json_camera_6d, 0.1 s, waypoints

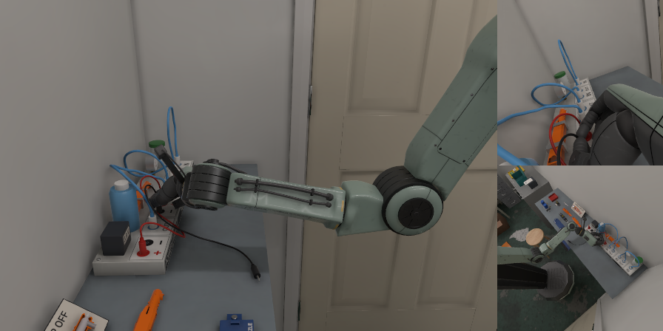R -210 75 908, -77 43 48, 35 -34 87, 0, tips 22 45 129, 25 62 130, 9 53 83, -14 49 74. Base. Camera 467, 0 -93 -37
{"arm": {"position": [-0.210, 0.075, 0.908], "rotation": [-0.536, -0.837, -0.112, 0.353, -0.342, 0.871], "gripper": 0.000, "thumb": [0.022, 0.045, 0.129], "index": [0.025, 0.062, 0.130], "middle": [0.009, 0.053, 0.083], "ring": [-0.014, 0.049, 0.074]}, "base": [0.000, 0.000, 0.000]}

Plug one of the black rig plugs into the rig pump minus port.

{"arm": {"position": [-0.211, 0.071, 0.907], "rotation": [-0.534, -0.838, -0.113, 0.354, -0.343, 0.870], "gripper": 0.000, "thumb": [0.022, 0.048, 0.128], "index": [0.025, 0.062, 0.130], "middle": [0.008, 0.053, 0.086], "ring": [-0.014, 0.049, 0.075]}, "base": [0.000, 0.000, 0.000]}
